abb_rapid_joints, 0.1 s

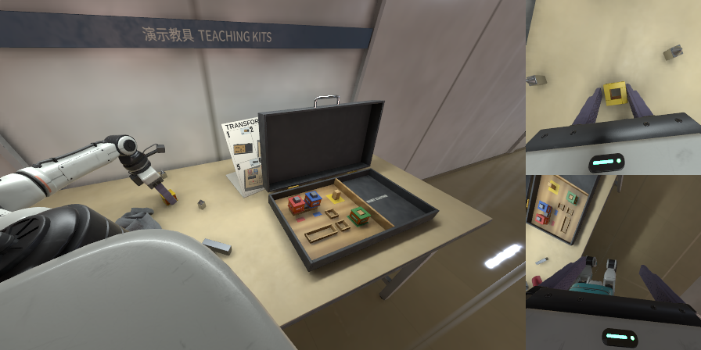R joints 154 11 -129 65 -28 104 -141, 426 -111 1235, 0 0 -100, 0 -100 0, 128. L joints 106 126 -105 89 87 -75 -31, 187 704 815, 25 4 -97, 11 -99 -1, 56. Torso joints 308. Base. Head 49 36. Camera 128 66 1294, 54 61 -58, 75 -66 0
T_ROB_R: MoveAbsJ [153.7,11.0,-128.7,64.8,-27.8,104.1,-140.9], vmax, fine, tool0;
T_ROB_R: g_MoveTo 128.0;
T_ROB_L: MoveAbsJ [106.0,125.9,-105.4,88.7,87.5,-74.8,-30.5], vmax, fine, tool0;
T_ROB_L: g_MoveTo 55.7;
Set_torso [308.4];
Set_base [0.0,0.0,0.0];
Set_head [48.8,35.5];

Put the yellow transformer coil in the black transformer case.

T_ROB_L: g_MoveTo 49.7;
